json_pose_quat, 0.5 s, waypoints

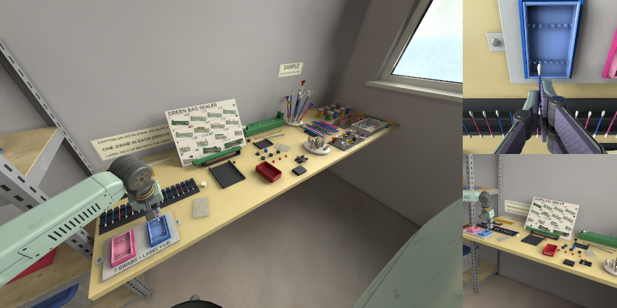R 659 25 56, 25 0 -97, 0 100 0, 1. Base. Camera 231 -44 557, 69 -41 -59, -51 -86 0
{"arm": {"position": [0.659, 0.025, 0.056], "rotation": [0.126, 0.002, 0.992, 0.000], "gripper": 0.001}, "base": [0.000, 0.000, 0.000]}

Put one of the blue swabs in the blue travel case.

{"arm": {"position": [0.610, 0.016, 0.046], "rotation": [0.122, 0.002, 0.993, -0.001], "gripper": 0.000}}
